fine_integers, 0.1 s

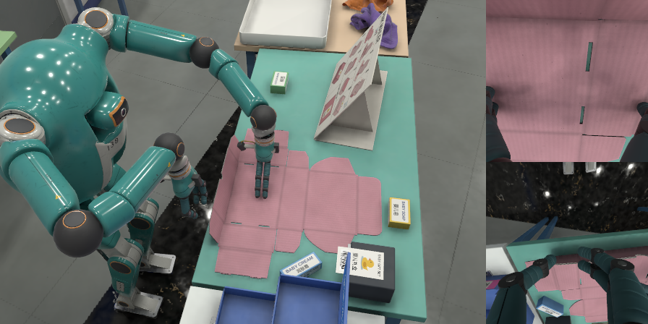R 417 -166 104, 15 0 -99, 5 100 1, 32, tips 0 -25 146, 12 24 146, -12 24 146. L 569 71 -3, 1 -1 -100, -1 100 -1, 126, tips 0 102 125, 12 -102 129, -12 -102 129. Base. Camera 750 -878 1139, -17 64 -75, 98 19 -6
41676,-16559,10401,796,29853,77,3184,0,-2495,14567,1151,2400,14646,-1151,2400,14646,56850,7134,-332,-132,31278,-190,12610,0,10236,12521,1151,-10160,12893,-1152,-10161,12897,0,0,0

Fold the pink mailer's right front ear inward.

41513,-17031,10204,-1053,29664,-158,3202,0,-2502,14563,1151,2354,14717,-1152,2354,14716,56301,7422,-2454,144,31437,821,12610,0,9702,12895,1151,-9518,13353,-1151,-9719,13179,5,13,-1
